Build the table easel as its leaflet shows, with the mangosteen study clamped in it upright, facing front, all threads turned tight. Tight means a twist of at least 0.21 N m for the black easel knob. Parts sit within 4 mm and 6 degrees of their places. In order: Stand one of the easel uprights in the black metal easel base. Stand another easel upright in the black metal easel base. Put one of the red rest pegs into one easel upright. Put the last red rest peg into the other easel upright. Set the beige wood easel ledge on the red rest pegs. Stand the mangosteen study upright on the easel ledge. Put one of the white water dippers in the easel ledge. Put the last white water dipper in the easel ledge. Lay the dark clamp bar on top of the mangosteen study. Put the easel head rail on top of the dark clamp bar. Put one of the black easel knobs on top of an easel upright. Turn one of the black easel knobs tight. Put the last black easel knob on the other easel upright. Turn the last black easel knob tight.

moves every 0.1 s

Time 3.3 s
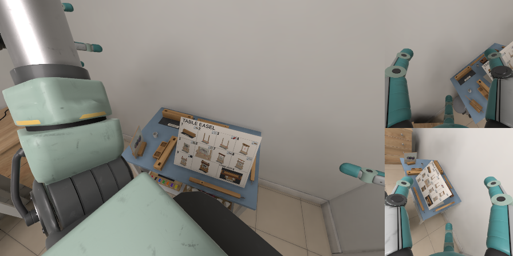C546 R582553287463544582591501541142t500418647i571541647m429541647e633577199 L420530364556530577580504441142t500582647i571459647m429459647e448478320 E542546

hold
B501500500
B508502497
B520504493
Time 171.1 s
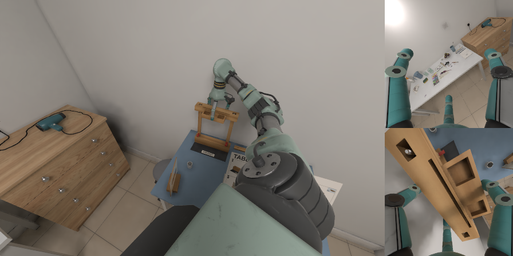C543 R533620416500600501401501486110t500439647i563536646m449523648e566577356 L367531151423530556560504580142t500582647i571459647m429459647e411479178 E452543

R500504498i479486502m512502500
hold
hold
Ri479485502m512504500
hold
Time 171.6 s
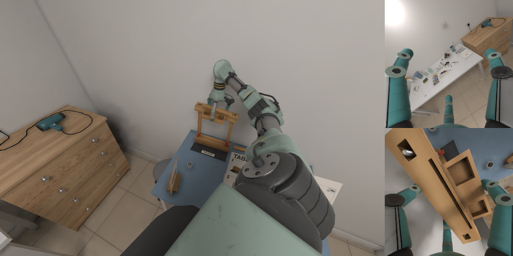C543 R533621416500600502401500486109t500439647i563536646m450523648e566578355 L367531151423530556560504580142t500582647i571459647m429459647e411479178 E452543

hold
R501503499
R501509499
R501519498
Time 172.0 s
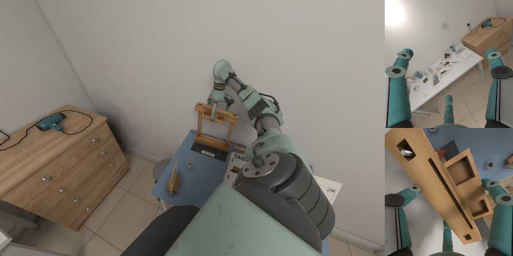C543 R533622417500600502401501486109t500440647i564535646m451523648e566578356 L367531151423530556560504580142t500582647i571459647m429459647e411479178 E452543

R500530498m511505500
R500540499
R500546500
R501548500
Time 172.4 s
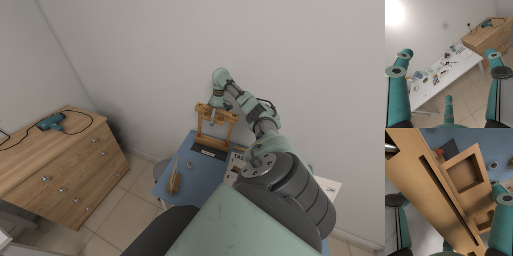C542 R533631417500600501401500487107t500441647i564534644m453524648e565583355 L367531151423530556560503580142t500582647i571459647m429459647e411479179 E452543

R502555499i477490504m507499501
R503563500
R502572500
R501504507500500500500 L502496509
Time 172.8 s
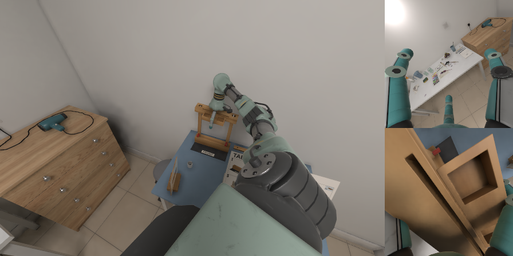C542 R533635420496600500401496488112t500443647i570539639m451523647e563586358 L367532152423530557560503580142t500582647i571459647m429459647e412479182 E452543

R502504506
R502505505501500499500
hold
hold
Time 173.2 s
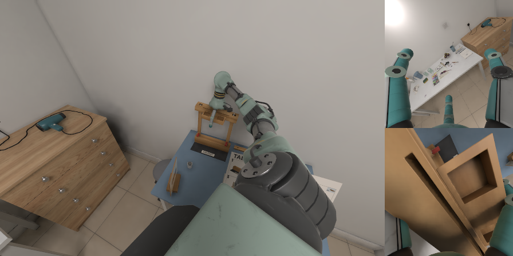C543 R533635418494600498401494489110t500443647i570538640m452521648e563585355 L367531151423530556560504580142t500582647i571459647m429459647e411479179 E452543

hold
R501504500
hold
R501502501
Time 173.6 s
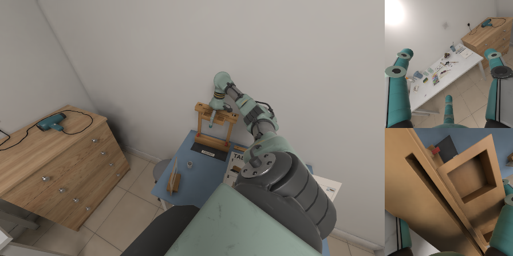C542 R533635418495600499401495489110t500443647i570538640m452521648e564585355 L367531151423530556560503580142t500582647i571459647m429459647e411479179 E452543

hold
R501501500
R501500499
R501499499
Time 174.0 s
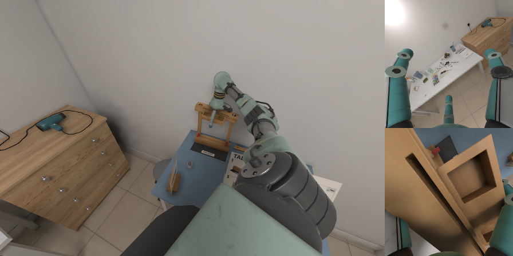C543 R533635418495600499401495489110t500443647i570538640m452521648e564585355 L367531151423530556560504580142t500582647i571459647m429459647e411479178 E452543

R501498499
hold
R502497499500498498500
R502495499499498498500
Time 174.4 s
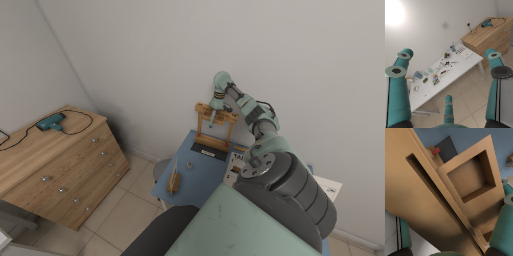C543 R533635417495600498401495489110t500443647i569538640m452521648e564584354 L367531150423530556560504580142t500582647i571459647m429459647e411479178 E452543

R501494499498498498500
R501493499497499498500
R500493498497499499500
R501493498498499499500
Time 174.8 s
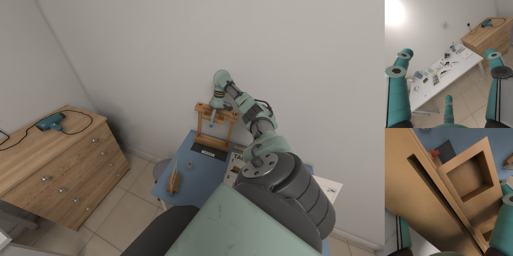C543 R533634416496600494401495488109t500443647i568537641m452521648e562583355 L367531150423530556560504580142t500582647i571459647m429459647e411479177 E452543

hold
hold
hold
hold
hold
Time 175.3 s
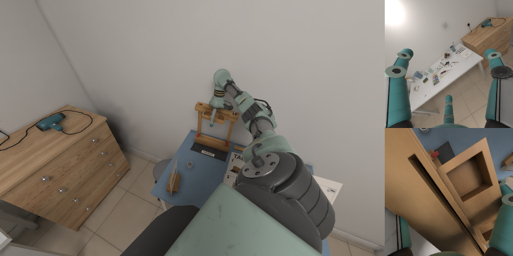C543 R533633416496600492401495488108t500443647i567537642m452521648e561583355 L367531150423530556560504580142t500582647i571459647m429459647e411479177 E452543

R500496498499500499500
R500496498497500500500
R500496498496500501500
R500496498496500501500
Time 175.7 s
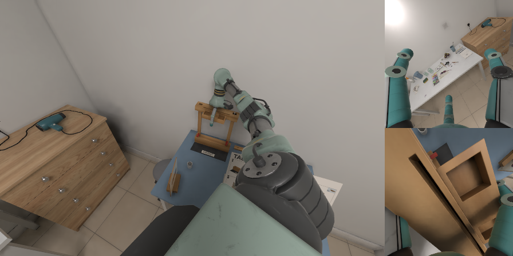C543 R533633416495599489401493489107t500443647i566537642m453521648e559582356 L367531150423530556560504580142t500582647i571459647m429459647e411479177 E452543

R499496497497500501500
R499497497499499500500
hold
hold
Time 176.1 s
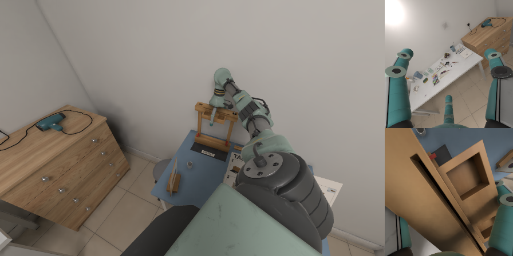C543 R533633416494599487401493488106t500442647i565537643m453521648e558582357 L367531150423530556560504580142t500582647i571459647m429459647e411479177 E452543

hold
R500496498498500500500
R500496497496500501500
R499496497495500502500
R499496496495500502500
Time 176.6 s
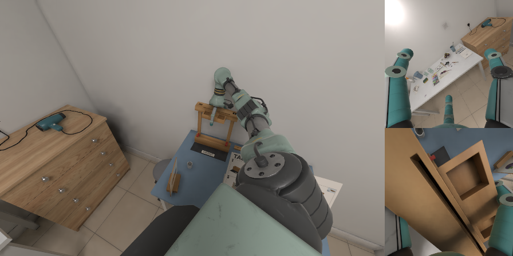C543 R533633415493598483401491488106t500442647i564536643m453521648e556581358 L367531150423530556560504580142t500582647i571459647m429459647e411479177 E452543

R499496497496500502500
hold
hold
hold
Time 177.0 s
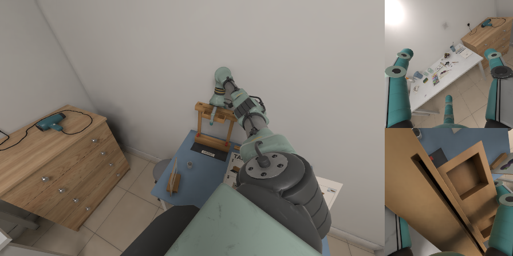C543 R532632415492598479401489489106t500442647i564536643m454521648e554580358 L367531150423530556560504580142t500582647i571459647m429459647e411479177 E452543

hold
R500497497
R500497496501501500500
R500497495
R500497496501500501500
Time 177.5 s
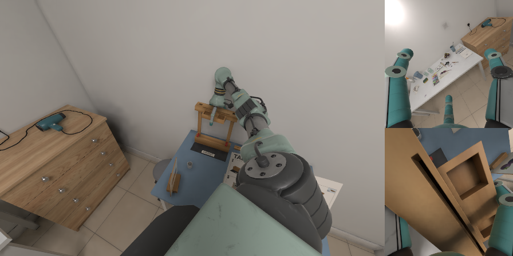C543 R532632414492598480401489489106t500442647i564536643m454521648e555580358 L367531150423530556560504580142t500582647i571459647m429459647e411479177 E452543

hold
R500497498500500500500
R500498498
R500499498499500499500
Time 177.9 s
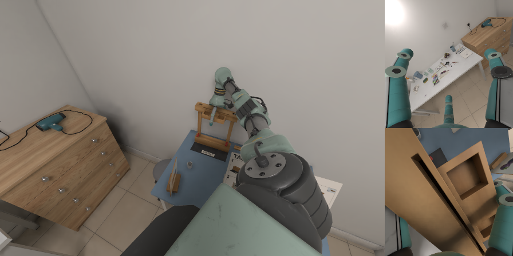C543 R532632414491598480401489489106t500442647i564536643m454521648e556580358 L367531150423530556560504580142t500582647i571459647m429459647e411479177 E452543

R501499498499500498500
hold
R500498499
R500499498500500499500
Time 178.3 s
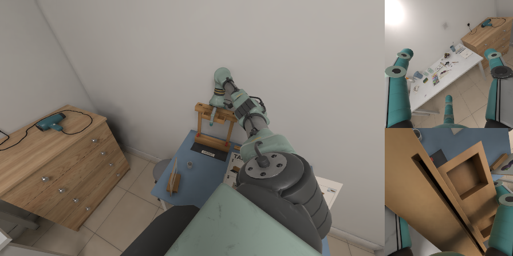C543 R533633414493598479401491489106t500442647i564536643m454521648e555580358 L367531150423530556560504580142t500582647i571459647m429459647e411479177 E452543

R500499498500500499500
R500499498500500498500
hold
R500498498
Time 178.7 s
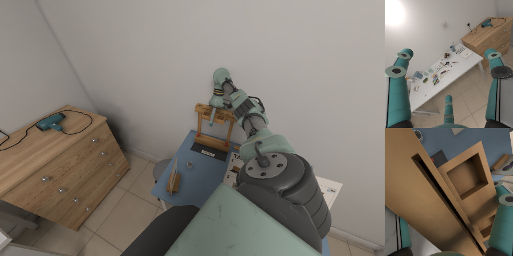C543 R532633414495598479401492489106t500442647i564536643m454521648e554580358 L367531150423530556560504580142t500582647i571459647m429459647e411479177 E452543

hold
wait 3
R500498498
R500500498
R500502498
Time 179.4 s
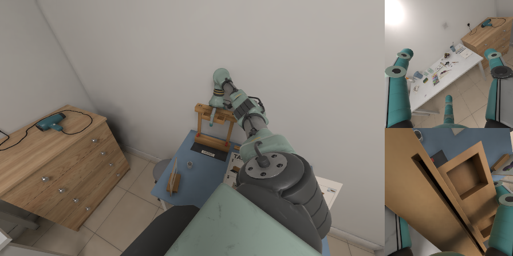C543 R533634414495598479401492489106t500442647i564536643m454521648e554581358 L367531150423530556560504580142t500582647i571459647m429459647e411479177 E452543

R500503498
R500503498
R500503498499500500500
R500503498
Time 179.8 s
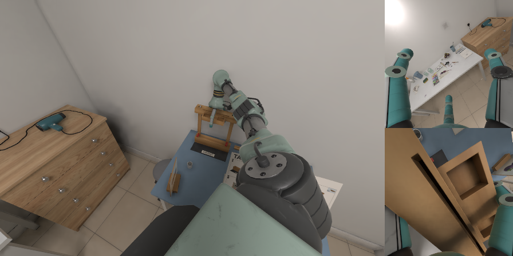C543 R533636414495598479401492489106t500442647i564536643m454521648e553581358 L367531150423530556560504580142t500582647i571459647m429459647e411479177 E452543

R500503498
R500503498
R500503498
R501503498
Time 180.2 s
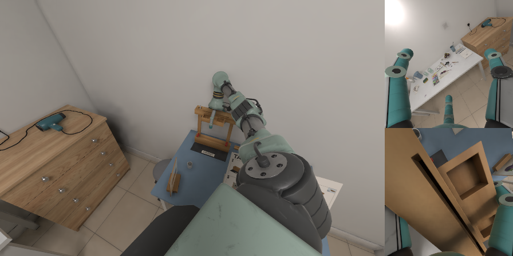C543 R532638414495597478401492490106t500442647i564536643m454521648e552582358 L367531150423530556560504580142t500582647i571459647m429459647e411479177 E452543

R501503498
R500502498
hold
R500499498
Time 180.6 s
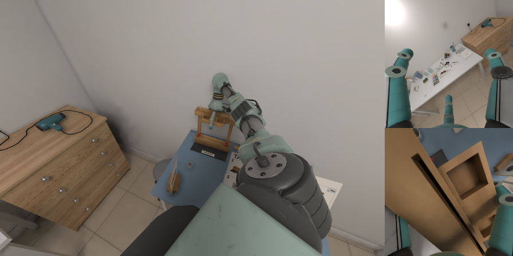C543 R532640414495597478401492490106t500442647i564536643m454521648e551583358 L367531150423530556560504580142t500582647i571459647m429459647e411479177 E452543

R500498498500499500500
hold
hold
hold
hold
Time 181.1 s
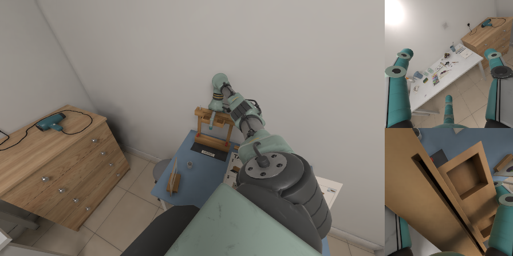C543 R532640414495597478401492489106t500442647i564536643m454521648e551583358 L367531150423530556560504580142t500582647i571459647m429459647e411479177 E452543

hold
L500500498
L500501498
R501498498
L501501498
R500499498 L501501498
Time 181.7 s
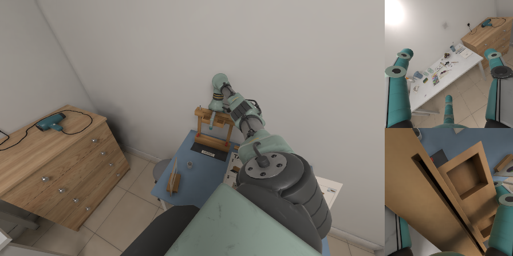C543 R533640414495597478401492489106t500442647i564536643m454521648e551583358 L367531150423530556560504580142t500582647i571459647m429459647e411479177 E452543

R500499498e498503500 L501502498e499503502
R500500498e498505500 L500502498e499504502
R500500498e498505500 L500503498e499505503
R500500498 L500502498e500504503
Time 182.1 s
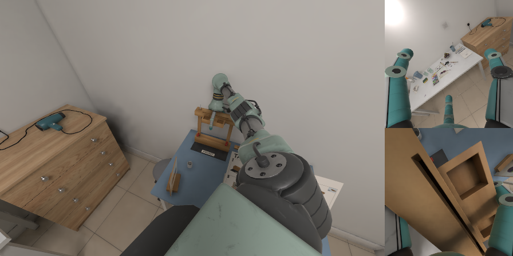C543 R533640414495597478401492489106t500442647i564536643m454521648e551583358 L367531150423530556560504580142t500582647i571459647m429459647e411479177 E452543

R500500498 L500503498e499504502
R500501498 L500503498e499504502
R500501498 L500504498e499505502
R500502498 L500504497e499505502
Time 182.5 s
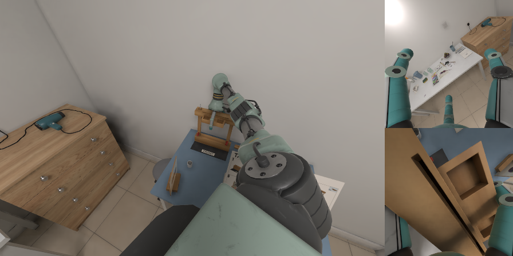C543 R533640414495597478401492489106t500442647i564536643m454521648e551583358 L367531150423530556560504580142t500582647i571459647m429459647e411479177 E452543

R500502498 L500505498e499505502
R500502498 L500504498e499505502
R500502498 L500505498e499506502
R500502498 L500505498e499506502
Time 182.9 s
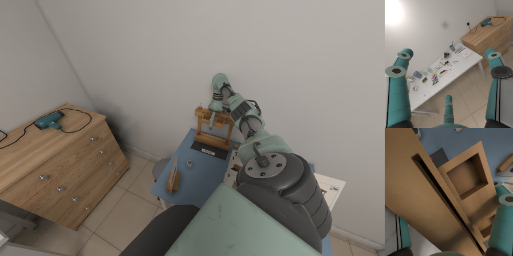C543 R532640414495597478401492489106t500442647i564537643m454521648e551583358 L367531150423530556560504580142t500582647i571459647m429459647e411479177 E452543

R500503498 L500505498e499507502
R501503499 L501505498e499506502
R501503499 L501506497e499507502
R500503498 L501506497e499507502
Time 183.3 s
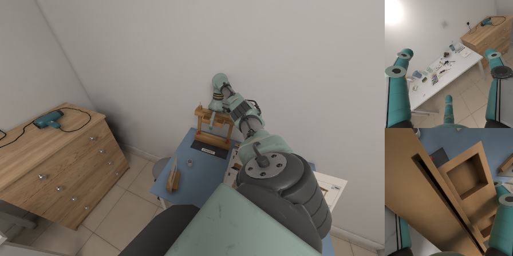C543 R533640414495597478401492489106t500442647i564537643m454521648e551583358 L367531150423530556560504580142t500582647i571459647m429459647e411479177 E452543

R500503498 L500506498e499507502
R500504498 L500506498e499507502
R500504498 L500506498e499507502
R500504498 L500507498e498507502
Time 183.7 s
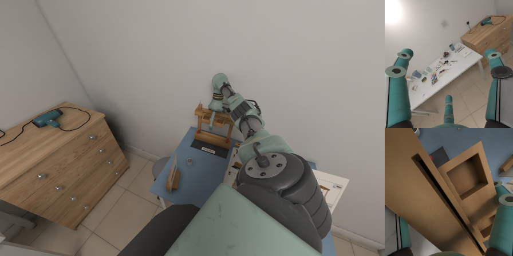C543 R532640414495597478401492489106t500441647i564537643m454521648e551583358 L367531150423530556560504580142t500582647i571459647m429459647e411478177 E452543

R500504498 L500507498e499507502
R501504498 L500507498e499507502
R500504498 L500507498e499508502
R500504498 L500506498e499508502
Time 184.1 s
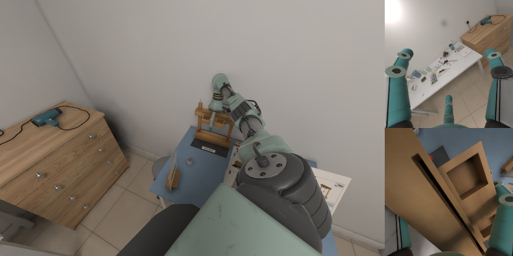C543 R533640414495597478401492489106t500441647i564536643m454521648e551583358 L367531150423530556560504580142t500582647i571459647m429459647e411479177 E452543

R500503498 L500506498e499508502
R500504498 L500506498e499507502
R500504498 L500506498e499507502
R500504498 L500506498e499507502
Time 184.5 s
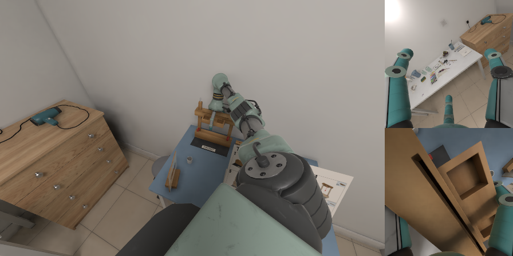C543 R533640414495597478401492489106t500441647i564536643m454521648e551583358 L367531150423530556560504580142t500582647i571459647m429459647e411479177 E452543

R500504498 L501506498e498507502
R500503498 L501506497e498507502
R500503499 L500506497e498507502
R500503499 L500506498e499507502
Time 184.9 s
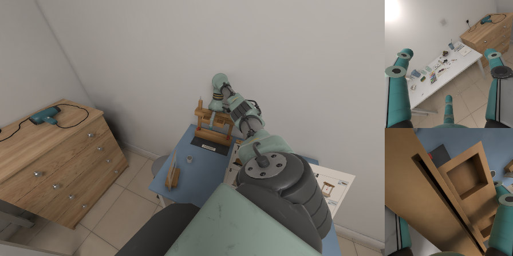C543 R532640414495597478401492489106t500441647i563536643m454521648e551583358 L367531150423530556560504580142t500582647i571459647m429459647e411479177 E452543

R500503498 L500506498e499507502
R500503498 L500505498e499506502
R501503498 L500505498e499506502
R501502498 L500505498e499505502
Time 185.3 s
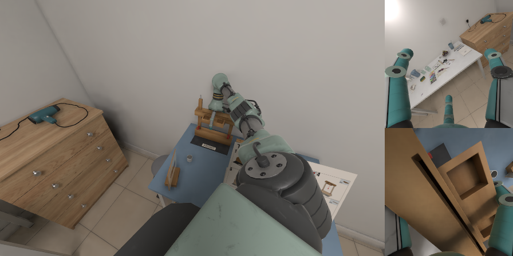C543 R533640414495597478401492489106t500441647i563536643m454521648e551583358 L367531150423530556560504580142t500582647i571459647m429459647e411479177 E452543

R500502498 L501505498e499505502
R500502498 L501504498e499505502
R500501498 L500504498e499505502
R500501498 L500504498e499505502
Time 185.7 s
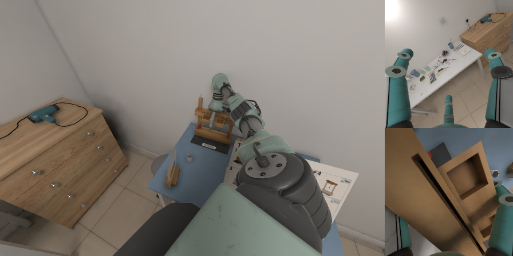C543 R532640414495597478401492489106t500441647i563536643m454521648e551583358 L367531150423530556560504580142t500582647i571459647m429459647e411479177 E452543

R500501498 L500504498
L500503498
R500500499 L500502498
R500500499e498502501 L500502498e499504502
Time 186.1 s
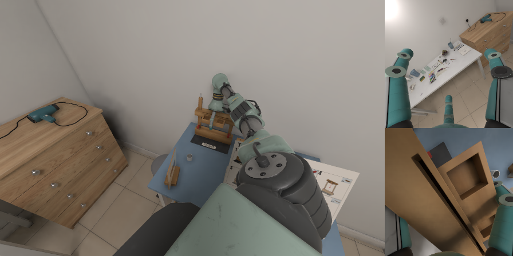C543 R532640414495597478401492489106t500441647i563536643m454521648e551583358 L367531150423530556560504580142t500582647i571459647m429459647e411479177 E452543

R500500498 L500502498
L500502498
R501498498 L501501498
hold
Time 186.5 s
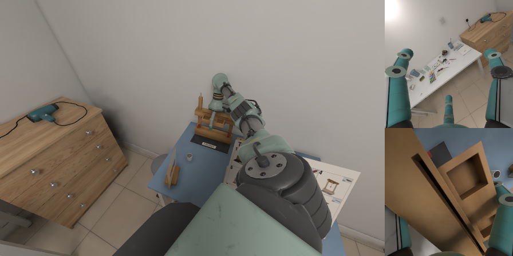C543 R533640414495597478401492489106t500441647i563536643m454521648e551583358 L367531150423530556560504580142t500582647i571459647m429459647e411479177 E452543

R500499498
hold
R500498498
hold
L500500498
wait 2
R500501498
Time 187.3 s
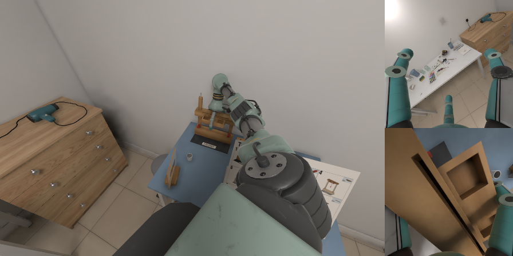C543 R533640414495597478401492489106t500441647i563536643m454521648e551583358 L367531150423530556560504580142t500582647i571459647m429459647e411479177 E452543

R500505498
R500513498
R500518499
R500521499
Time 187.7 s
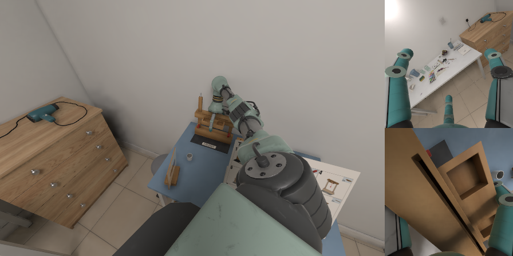C543 R533645414495597478401492489106t500441647i563536643m454521648e549584358 L367531150423530556560504580142t500582647i571459647m429459647e411479177 E452543

R500521499
R500518498
R501514498
R501509498
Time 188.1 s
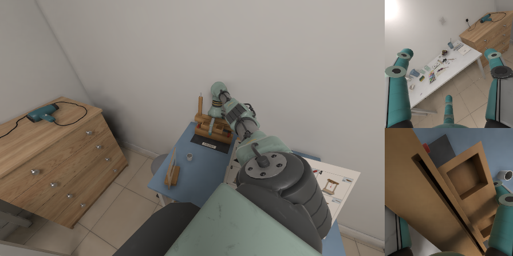C543 R533652414495597478401492489106t500441647i563536643m454521648e546586358 L367531150423530556560504580142t500582647i571459647m429459647e411479177 E452543

R500506499t500504501m505501500
Rt500500501i482490505m500504501
Rt500494500i491495504m491509500
Rt500490499i496498503m486512499
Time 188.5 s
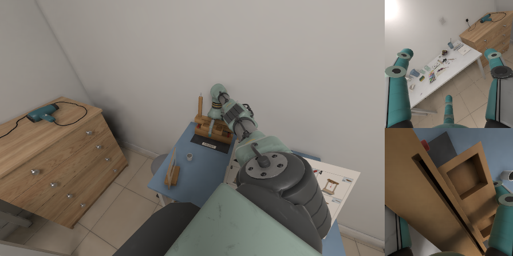C543 R533654414495597478401492488111t500439648i564537644m450522648e545586358 L367531150423530556560504580142t500582647i571459647m429459647e411479177 E452543

Rt500491499i496498503m487512498
Rt500493499m490511498
Rt500495499i493496503m495509498
Ri491495503m498507498
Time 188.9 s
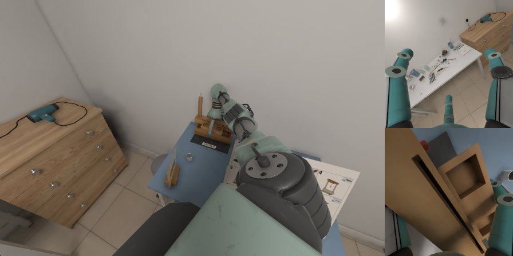C543 R532654414495597478401492489131t500429646i566538645m436535646e545586358 L367531150423530556560504580142t500582647i571459647m429459647e411479177 E452543

Rt500495499i493496504m498507499
R501498498501500499500t500488499i502501504m490510499
R501498498502500498500t500488499i503502504m490509499
R501498499503500498500t500492500i501501503m492506499
